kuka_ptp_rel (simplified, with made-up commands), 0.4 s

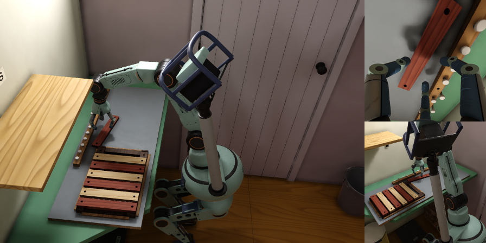R joints 13 8 95 3 64 6, 464 -98 62, 0 -1 -100, 94 -33 0, 70, tips 0 -43 147, 37 21 146, -38 22 147. Torso joints 56. Base. Camera 182 1256 1262, -7 -76 -65, -100 3 6

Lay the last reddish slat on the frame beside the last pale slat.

PTP_REL {A1 -0.80, A2 0.52, A3 -0.06, A4 0.07, A5 -0.49, A6 0.73}
GRIP(70.0)
